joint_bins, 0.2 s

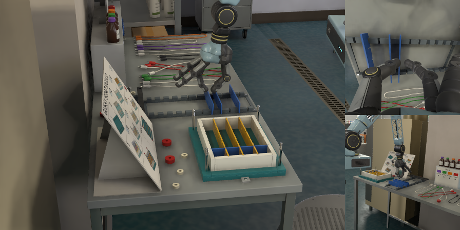R joints -1 37 4 127 -8 6 0, 604 48 970, 16 3 -99, 97 20 16, 8, tips 0 -16 176, 30 123 158, 0 15 178, -30 125 157. Torso joints 664. Base. Camera 571 1829 1736, 9 -89 -44, -100 -9 -2

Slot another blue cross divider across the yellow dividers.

127 133 127 128 128 123 128 12 128 128 128 128 128 128 128 128 128 128 128 128 128 128 128 128
